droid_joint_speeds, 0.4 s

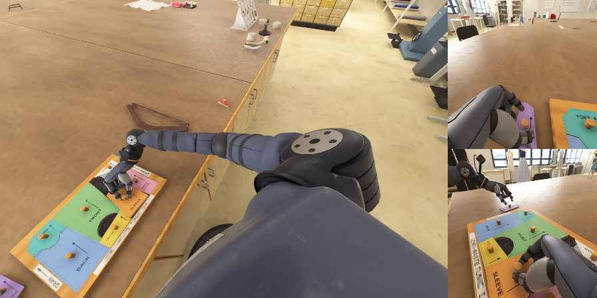R joints 47 10 -55 69 88 -67 -14, 479 99 40, -54 29 -79, 46 89 2, 2, tips 17 33 124, 16 57 125, 7 45 63, -11 43 56, -22 42 51. L joints -19 36 26 110 40 -53 53, 468 475 49, 44 -39 -81, -67 -74 0, 24, tips 15 -20 125, 15 -74 125, 6 -44 74, -10 -40 66, -21 -39 59. Torso joints 675. Base. Camera 101 -50 595, 41 -39 -82, -69 -72 0

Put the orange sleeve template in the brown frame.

[0.02, 0.03, 0.01, 0.09, -0.01, -0.03, 0.08, 1.00, -0.003, -0.002, 0.002, 0.000, 0.000, 0.000, 0.000, 0.000, 0.000, 0.000, 0.000, 0.000, 0.000, 0.000, 0.000, -0.01, 0.00, 0.01, 0.01, 0.00, 0.00, 0.00, 0.76, 0.000, 0.000, 0.000, 0.000, 0.000, 0.000, 0.000, 0.000, 0.000, 0.000, 0.000, 0.000, 0.000, 0.000, 0.000, 0.000, 0.000, 0.000, 0.000]
